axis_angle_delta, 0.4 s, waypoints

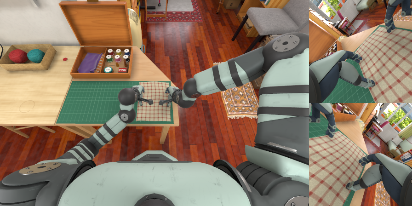R 458 -74 777, 3 21 -98, 100 -1 2, 68, tips 13 -1 105, 20 80 105, 5 80 105, -9 34 55. L 461 69 779, 1 -11 -99, -100 2 -1, 68, tips 12 1 105, 20 -80 105, 6 -79 105, -9 -33 56. Base. Head 0 62. Camera 118 0 1366, 47 0 -89, 0 -100 0

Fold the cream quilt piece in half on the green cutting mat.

right position: 0.0 0.0 -0.3; rotation: 0.70 -0.69 -0.18 0.1; gripper: 6.8; thumb: -0.1 0.0 0.0; index: 0.0 0.0 0.0; middle: 0.0 0.0 0.0; ring: 0.0 0.0 0.0
left position: -0.1 0.0 -0.4; gripper: 6.8; thumb: 0.0 -0.1 0.0; index: 0.0 0.0 0.0; middle: 0.0 0.0 0.0; ring: 0.0 0.0 0.0
base: 0.0 0.0 0.0
